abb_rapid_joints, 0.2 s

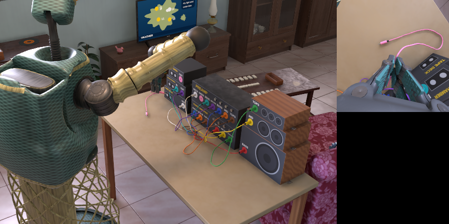R joints 117 32 49 109 106 60 -26, 700 -110 161, 0 -1 -100, 100 1 0, 6. Torso joints 649. Base. Camera -1189 -1285 1350, 74 43 -52, 50 -86 1
MoveAbsJ [117.3,31.7,49.3,108.9,105.9,60.2,-25.9], vmax, fine, tool0;
g_MoveTo 5.7;
Set_torso [648.8];
Set_base [0.0,0.0,0.0];

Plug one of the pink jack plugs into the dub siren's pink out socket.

MoveAbsJ [118.1,33.7,51.8,109.6,107.1,63.6,-43.6], vmax, fine, tool0;
g_MoveTo 0.5;
